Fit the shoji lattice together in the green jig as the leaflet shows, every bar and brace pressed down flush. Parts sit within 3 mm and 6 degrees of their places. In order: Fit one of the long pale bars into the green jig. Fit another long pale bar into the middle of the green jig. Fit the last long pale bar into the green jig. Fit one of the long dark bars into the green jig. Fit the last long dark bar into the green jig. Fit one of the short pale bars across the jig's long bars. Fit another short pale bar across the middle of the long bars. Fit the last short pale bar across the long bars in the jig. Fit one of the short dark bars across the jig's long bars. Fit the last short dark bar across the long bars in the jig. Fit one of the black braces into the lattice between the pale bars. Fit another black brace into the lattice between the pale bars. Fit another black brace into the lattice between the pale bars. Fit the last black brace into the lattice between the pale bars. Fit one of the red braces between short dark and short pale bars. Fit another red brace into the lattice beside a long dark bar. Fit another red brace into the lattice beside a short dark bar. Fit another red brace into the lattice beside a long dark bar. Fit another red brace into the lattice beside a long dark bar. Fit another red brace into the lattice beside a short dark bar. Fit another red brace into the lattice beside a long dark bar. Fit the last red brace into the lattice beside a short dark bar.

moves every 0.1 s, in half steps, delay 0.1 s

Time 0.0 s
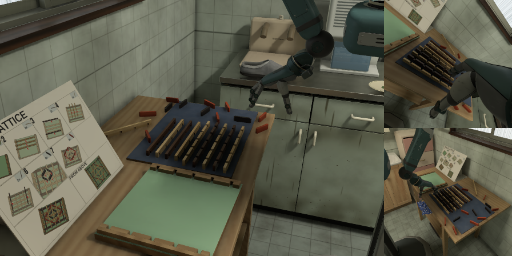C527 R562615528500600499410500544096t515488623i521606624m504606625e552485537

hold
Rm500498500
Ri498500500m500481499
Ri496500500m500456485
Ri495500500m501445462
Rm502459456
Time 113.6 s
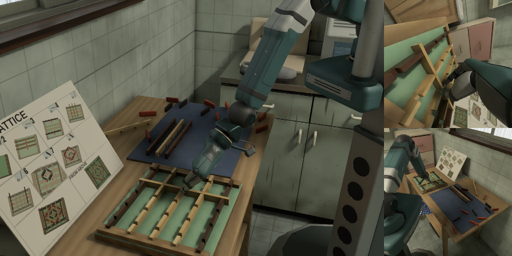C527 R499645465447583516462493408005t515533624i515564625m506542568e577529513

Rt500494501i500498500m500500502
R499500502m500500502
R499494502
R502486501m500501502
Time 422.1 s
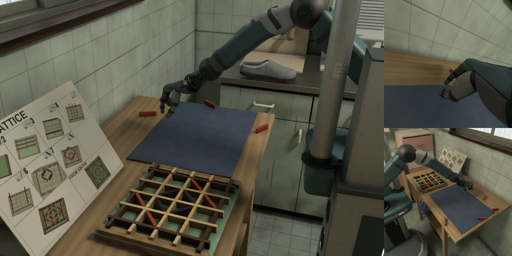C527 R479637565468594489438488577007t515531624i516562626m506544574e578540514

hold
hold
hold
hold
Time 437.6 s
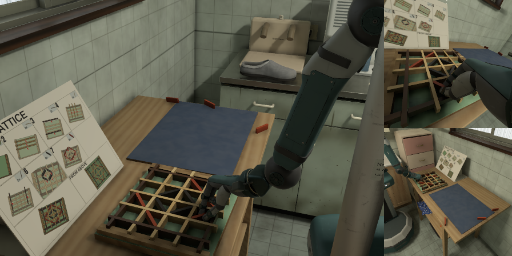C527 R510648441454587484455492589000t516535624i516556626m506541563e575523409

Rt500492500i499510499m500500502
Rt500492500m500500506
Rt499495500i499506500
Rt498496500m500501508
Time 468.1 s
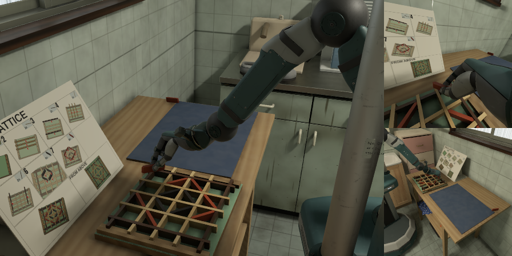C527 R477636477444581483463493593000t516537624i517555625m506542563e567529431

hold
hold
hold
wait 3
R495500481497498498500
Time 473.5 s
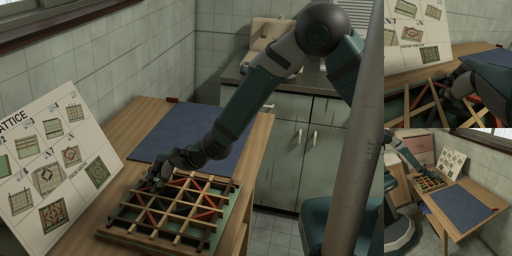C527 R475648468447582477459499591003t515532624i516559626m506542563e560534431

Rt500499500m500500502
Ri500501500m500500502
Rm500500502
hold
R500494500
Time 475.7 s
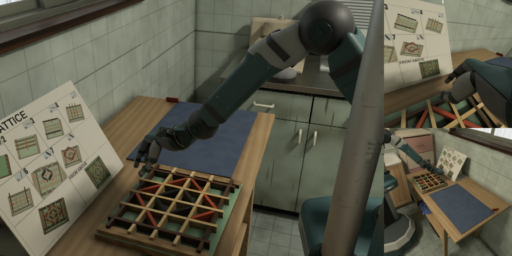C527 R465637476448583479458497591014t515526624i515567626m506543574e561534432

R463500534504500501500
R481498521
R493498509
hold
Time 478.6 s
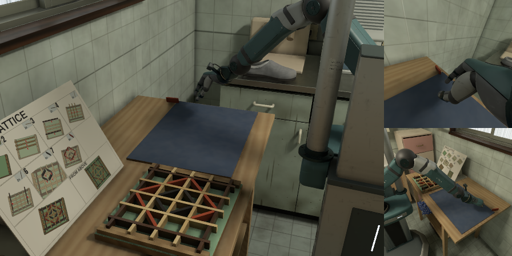C527 R507637605445583496483494598014t515526624i515567626m506543574e591540531

hold
R487500513 B500500500
R474500530
R457500548
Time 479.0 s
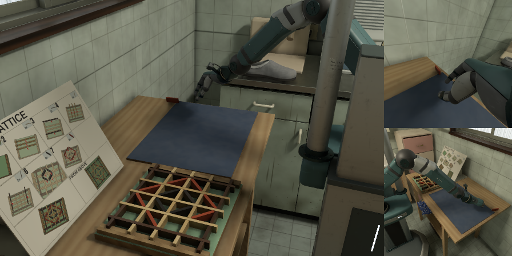C527 R506637607445583496483494598014t515526624i515567626m506543574e589543532

R446500562
R442500567
R441500568503500500500
R442498567
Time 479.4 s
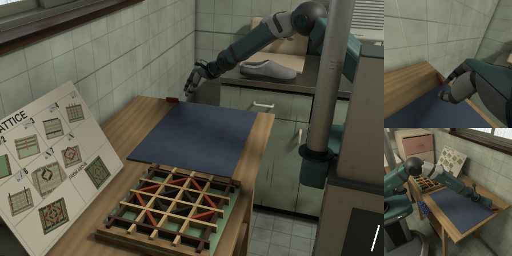C527 R496637618446584496483494598015t515526624i515567626m506543574e584552538

R448498563
R461500546
R476500530502500501500
R489498514
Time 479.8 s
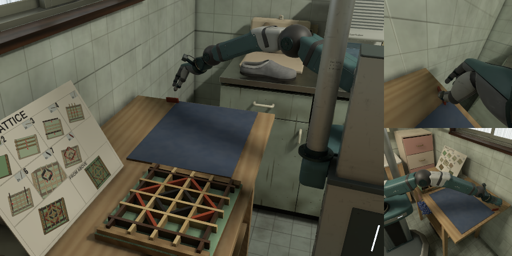C527 R485638631446584496483494598015t515526624i515567626m506543574e579570544

hold
hold
hold
hold
hold
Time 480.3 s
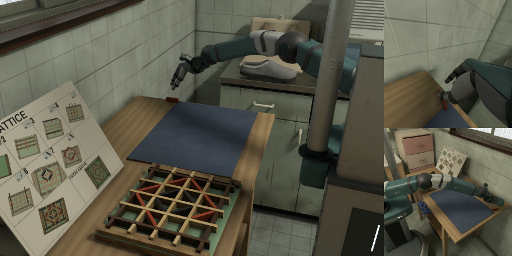C527 R483637632446584497483493598015t515526624i515567626m506543574e578573545

hold
R500514500
R500530500
R500544500
R500548500
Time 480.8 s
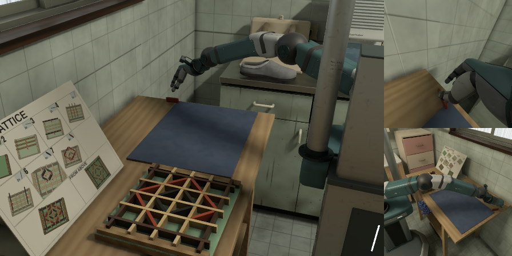C527 R483640632446584497483493598015t515526624i515567626m506543574e578575545

R500542500
R500532500
R503522500
R502514501
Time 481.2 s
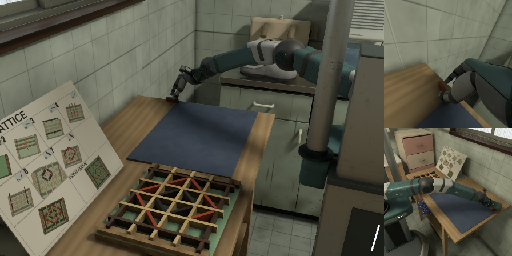C527 R483650632446584497483493598015t515526624i515567626m506543574e577581546

hold
R500502500
R501500498
hold
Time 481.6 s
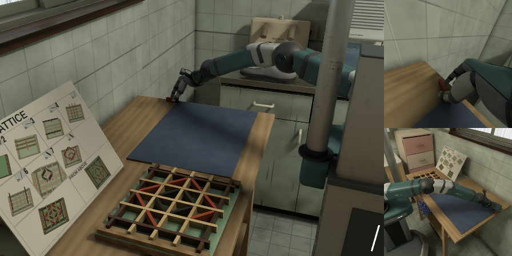C527 R483651633446584497483493598015t515526624i515567626m506543574e577581546

Rt500505500i500494500
hold
Ri501494500
Rt500504500i501493499
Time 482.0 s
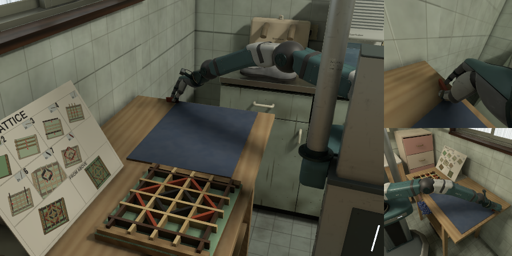C527 R483651632446584497483493598009t515529624i515564626m506543574e577581546

Ri501494500
Rt499503500i500495500
Rt499504500i500495500
Rt500504500i501494500
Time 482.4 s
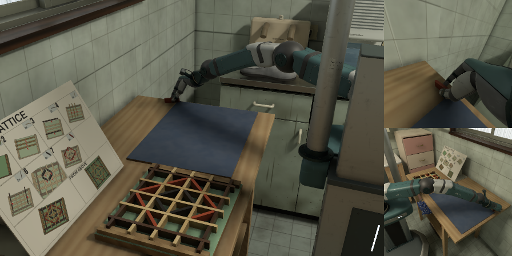C527 R483651632446584497483493598002t515533624i516557626m506543574e577581546

Rt500504500
Rt501503499i501496498m500500499
Rt501507498i501492497m500500497
Rt501510497i501490496
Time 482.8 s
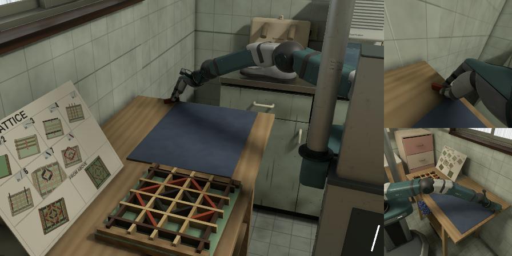C527 R483651632446584497483493598000t515534625i517554626m506543574e577581546

R500498500i501491497m500500497
R500490500t502511497i502490497m500500497
R500478500m500500497
R500460500i502490496m500500497
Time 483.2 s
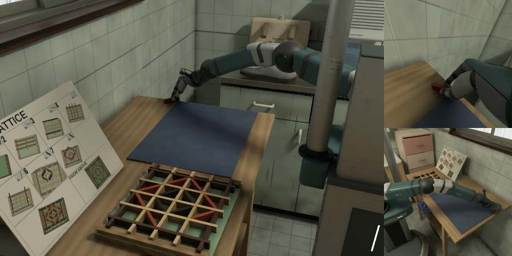C527 R483650632446584497483493598000t515535624i517553626m506543570e577580546

R504446495
R519440476t502510497m500500497
R536444454499502502500
R549464434498502506500m500500497
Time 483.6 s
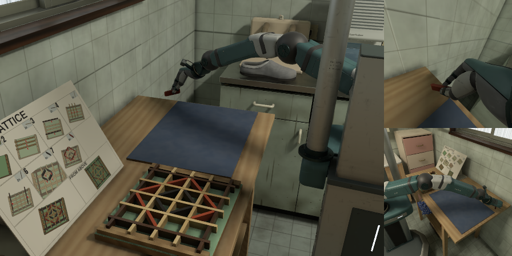C527 R486639629445584497483493598000t515535624i517553626m506543567e580564542

R559488422498504506500
R564500415496504505500
R565502414495504506500m500501498
R562502414495502506500
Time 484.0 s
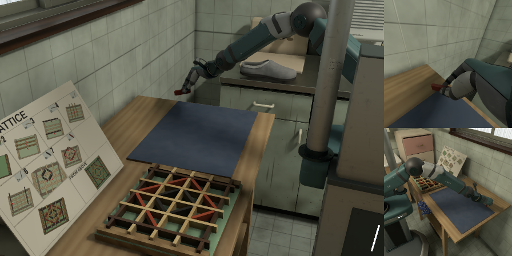C527 R497636615441581497486493599000t515535624i517553626m506543564e586549536

R562502414496502505500
R562502414496502505500
R562502414495502506500
R562502414495502506500
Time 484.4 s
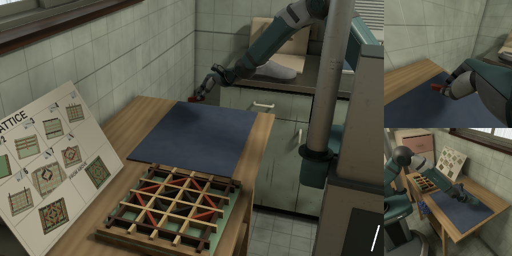C527 R510636597437578497488495599000t515535624i517553626m506545563e593536527

R561502413495502506500
R561502413497502508500
R561502416497500508500
R560502417496500505500t503510497m500501500
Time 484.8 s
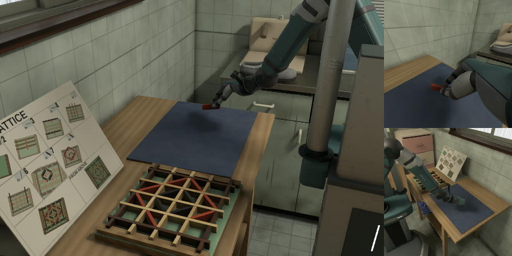C527 R524636579433574496490496599000t515535624i517553626m506545563e600527518

R555502424496500505500
R541502441496500505500
R525502461
R510502480
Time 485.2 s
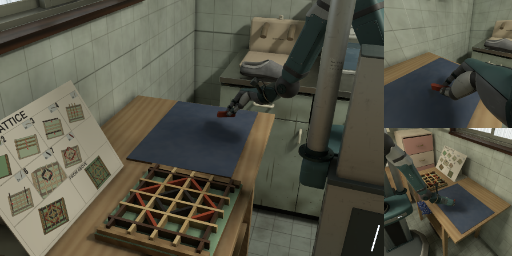C527 R536636563430571495491498600000t515535624i517553626m506545563e605522512

hold
hold
hold
hold
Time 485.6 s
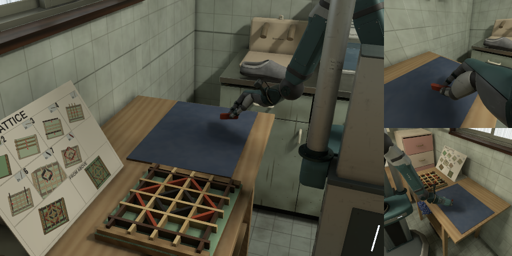C527 R537636561430571494491499600000t515535624i517553626m506545563e606521511

hold
hold
R498500499
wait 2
Rt504510497i501491497
hold
Rm499498499
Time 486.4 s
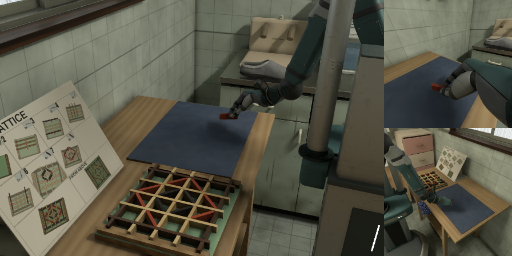C527 R537636561430571494491499600000t516535624i517554626m506545563e606521511

Rt502510497
hold
Rm500498500
hold
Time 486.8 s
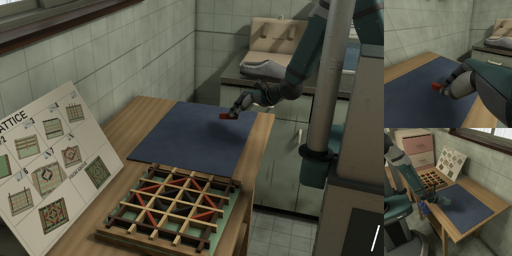C527 R537636561430571494491499600000t516536624i517554626m505544562e606521511

hold
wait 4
B498500501
B491500504
B481500508
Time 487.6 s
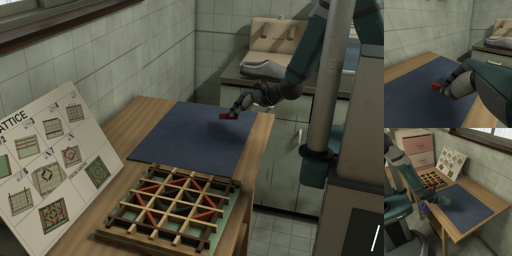C527 R536636560430571494490499600000t516536624i517554626m506542562e605521510

B471500512
B462499516
B454499519
B447499521
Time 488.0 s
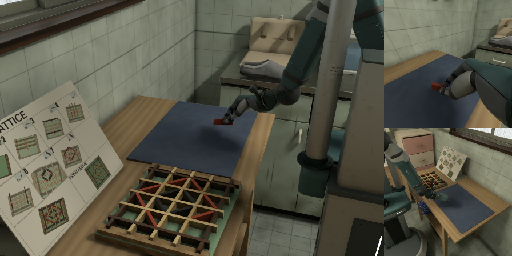C527 R530636547430571492487499599000t516536624i517554626m506542562e600521499

B441499523
B436498526
B433498527
B431498526
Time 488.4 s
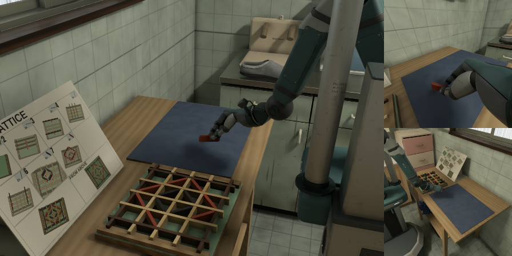C527 R514636511431571486479499598000t516536624i517554626m506542562e588521466

R500500500 B431498526
B433498526
B436498525
B441499523
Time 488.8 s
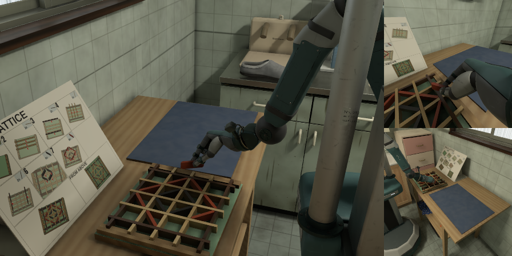C527 R502636474432571481471499596000t516536624i517554626m506542562e579521435

B446499521
B454499519
R502500501 B462499515
B471500511
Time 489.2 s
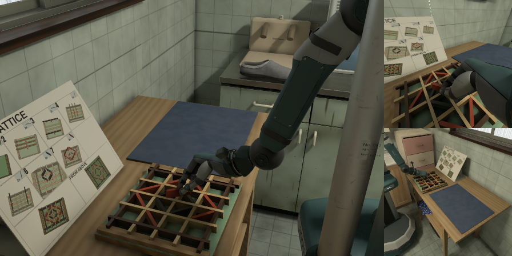C527 R495636448434571477466499594000t516536624i517554626m506542562e575521417

R500500503 B480500507
R499500502499500502500 B490500504
hold
hold
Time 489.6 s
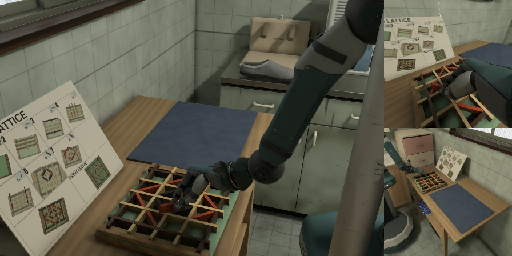C527 R493636436434571476464498593000t516536624i517554626m506542562e573521407

hold
hold
hold
hold
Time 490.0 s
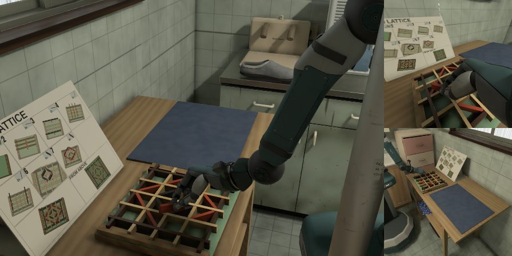C527 R493636436434571475464499593000t516536624i517554626m506542562e573521407

hold
R499504494504496501500
R501512488509494502500
R501520486509492502500
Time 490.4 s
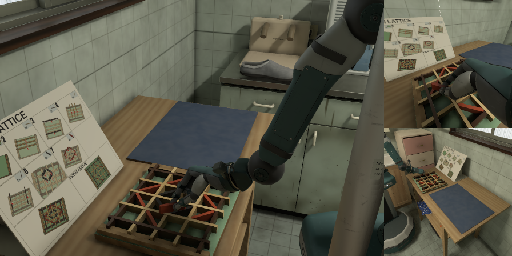C527 R493637436434571476463498593000t516536624i517554626m506542562e572522407

R498524486509492502500
R500522490
R501514496
hold
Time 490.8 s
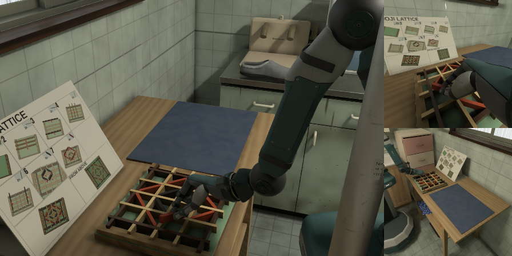C527 R493642433434572476459492591000t516536624i517554626m506542562e567525409

hold
R500500500
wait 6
R500502500
R500504500
R500506500503498500500
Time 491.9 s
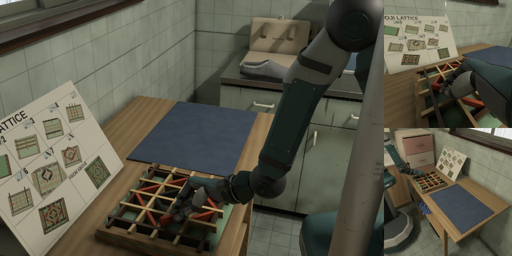C527 R493642433434571476459492591000t516536624i517554626m506542562e566525409

R500506500
R500504500500500500500
R500504500
hold
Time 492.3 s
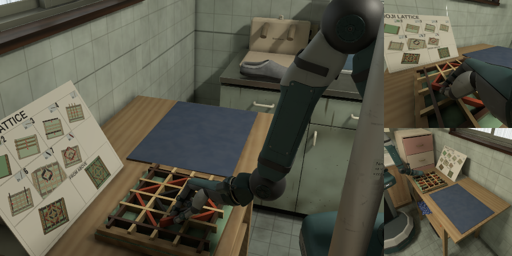C527 R493643433434572477458491590000t516536624i517554626m506542562e565526410

hold
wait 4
R502500501
hold
R502502501
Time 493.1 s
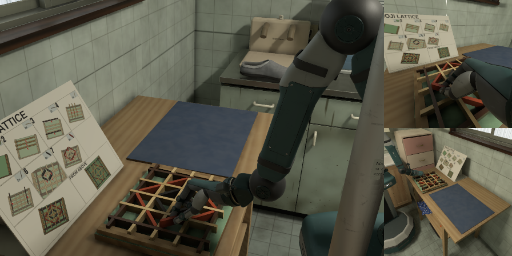C527 R493644433434572477458491590000t516536624i517554626m506542562e565526410

R500506500
R500512500
R500518500
R500518500
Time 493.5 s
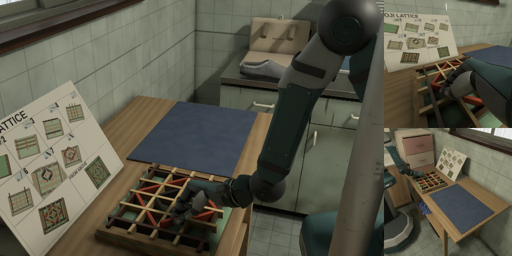C527 R493646433434572477458491590000t516536624i517554626m506542562e562528411

R500512500
R500506500
hold
Rm500499501
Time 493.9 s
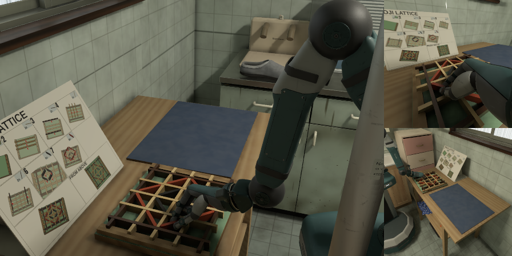C527 R493648433434572477458491590000t517536624i517554626m506542562e561529412

hold
Rm500499501
Rm500499501
hold
Rt501507498
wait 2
Rt501504499i501495498
Rt500501500i500501500
Rt500498500i500502500
Rt499496500i499504500
Rt499493500i499508500m500500502
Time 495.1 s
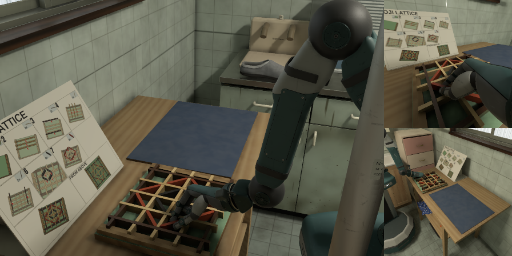C527 R493648433434572477458491590000t517535625i517556626m506540564e561529412

Rt498493500m501501504
Rt497492500i499504499m500503506
Rt496492500i499504500m500502505
R503502500t495492501i498504500
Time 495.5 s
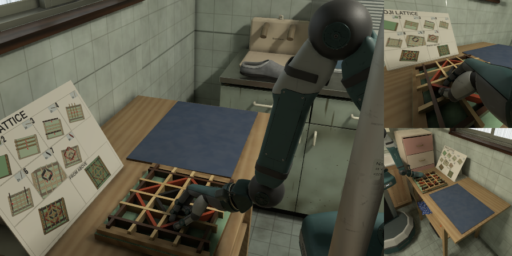C527 R493648433434572477458491590003t518533624i516560625m506541568e561529412

Rt494492501m500500502
R503498500m500500502
R504492501t494492501i499504501m500500502
R504484501t494492501m500500502
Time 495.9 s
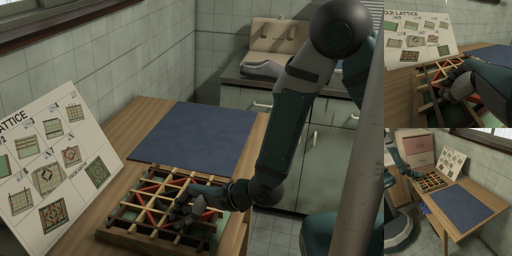C527 R493647433434572477458491590008t517529624i515562625m506542572e562529411

R503474500t494494501m500501502
R501476498i500499500
Rt500503501i500498500
Rt503508500
